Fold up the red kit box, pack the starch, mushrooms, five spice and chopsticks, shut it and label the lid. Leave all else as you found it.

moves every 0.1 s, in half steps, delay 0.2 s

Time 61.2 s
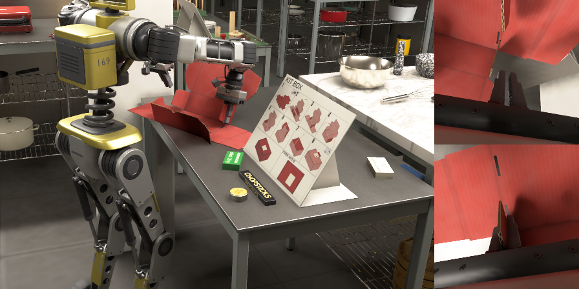C524 R507694747486598483425500566002e521611689 L448669793537589528425511565000e361591797

R498510499527500477500 L433458545478484493500
R498510499525500476500 L433458549476482493500
R500510498527500475500 L434460551476482493500
R500508498520500481500 L448468539483486496500
R498504500510500491500 L476484518
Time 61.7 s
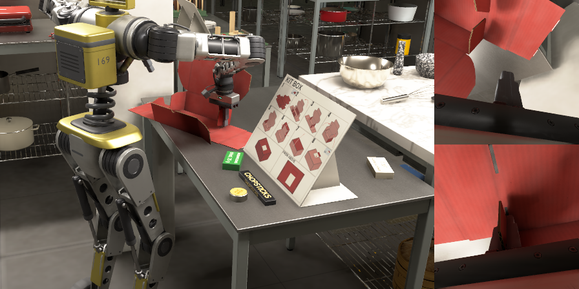C524 R506696746506600507425500566002e526608682 L429658805541590514419529552000e335593786

R500502500 L495498503498498500500
L500502500
hold
hold
hold
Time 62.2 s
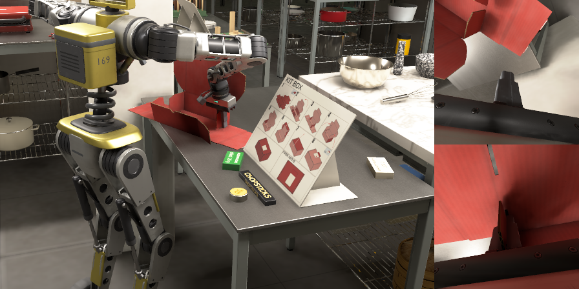C524 R506697746512598514425500566002e526608681 L424655808542590511418533546000e332594784

hold
L500498498
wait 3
L530516480508510506540
L560534459517520510500
L574540449520524514500e594474550
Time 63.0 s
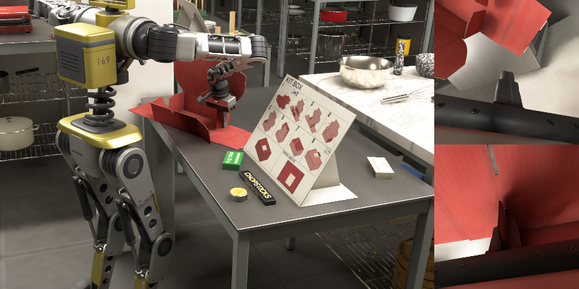C524 R506697746512598514425500566002e526608681 L425655808542590512418532547000e335593786

L572538450518522514500
L570532450510518518500
L566530449502512524500
L563526454494506528500
L559528455491504531500
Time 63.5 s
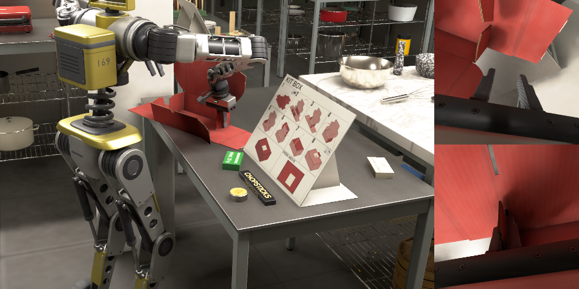C524 R506697746512598514425500566002e526608681 L445665793528595516425511566040e364588797

L551542465491502525500
L540562478494502518500
L525582494
L515592503e540548497
L512598507e536548496
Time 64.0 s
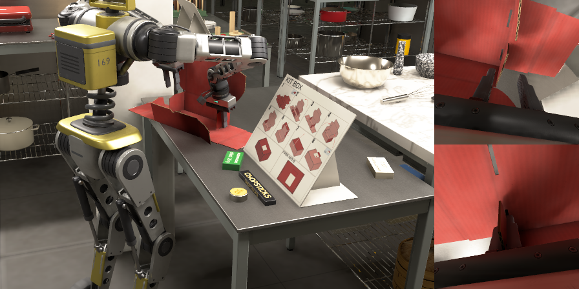C524 R506697746512598514425500566002e526608681 L457677786509599510426500567040e390592797

L512590507500500500484
L509556504
R500498502 L506518499
hold
hold
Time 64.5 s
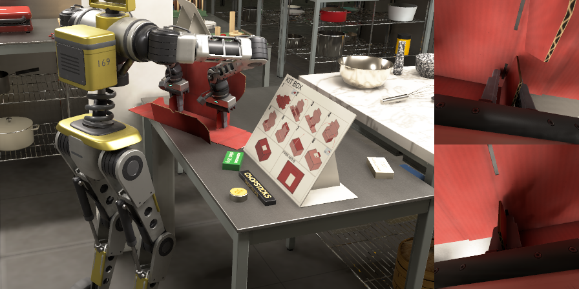C524 R506697746512598514425500566002e526608681 L460697787509599510426500567024e397602796

hold
L500498502500500498476
hold
L500500500
hold
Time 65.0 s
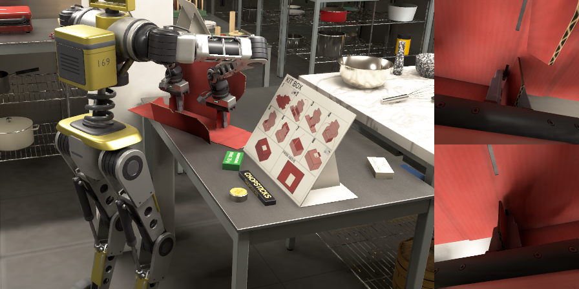C524 R506697746512598514425500566002e526608681 L460697787509599510426500567002e397602796

hold
L500500500500500500500
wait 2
R500500500502500500540 L500502500505500497500
L500504500508500492500
R500500500500500500500 L500512500510500491500
R497500497 L500516500
R484498475 L500514500
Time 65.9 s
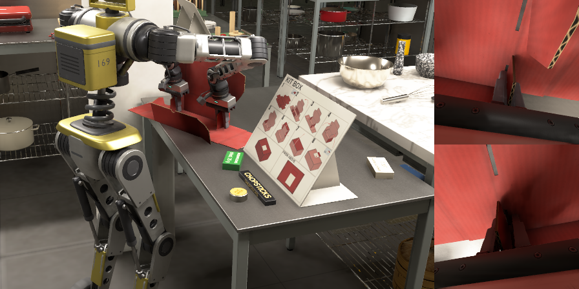C524 R506697746513598515425500566042e526608681 L460698787513598514425500567002e397602796

R468498452e509492479 L498512500503500497500
R459500442499502502500e509490479
R459500440495502503460e509494479
R475500438488500511460
R496500433482500521475
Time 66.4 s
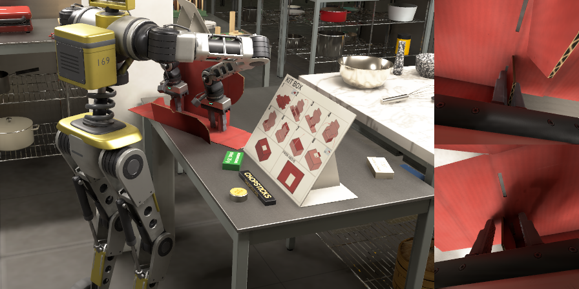C524 R499697736512598514425500566040e528607677 L460698787513598514426500567002e397602796

R504500429481500525500
R497500429485500524500
R486500433492500516500
R475500440496500511500
R460500452501500506500
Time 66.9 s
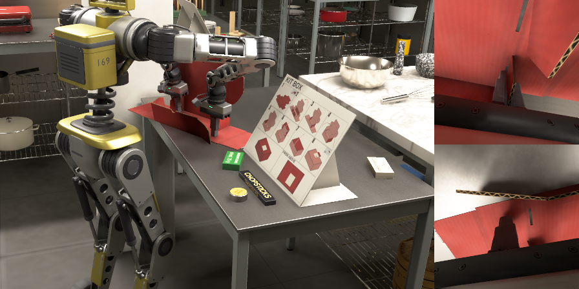C524 R497697718494600501426495567000e532606663 L460698787513598514426500567002e397602796

R447502465507500504500
R433504479509500504500 L498512500
R428508492509500502500
R425508512511500502500
R430510525511500502500
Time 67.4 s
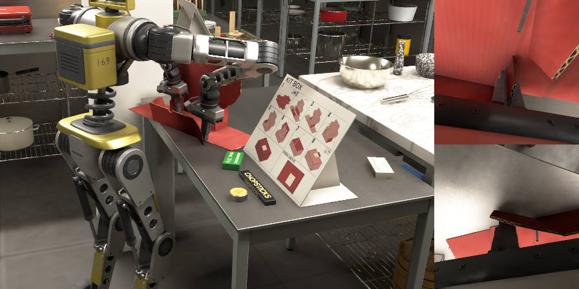C524 R485695709491599507426489566000e533608658 L460698786514598514428501570003e396602796

R458504524508500500500
R492500510e498498511
R540500488492500502500
R581500477484500502500
R598500497482498500500
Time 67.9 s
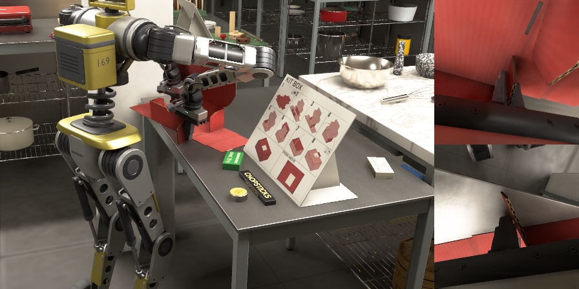C524 R477697711490599510426486566000e532610663 L460698786514598515426500568002e397602796

R592500532485498495510
R563500567495500487509
R531502587508502480534
R510502596516502474500
R501502592520500473500
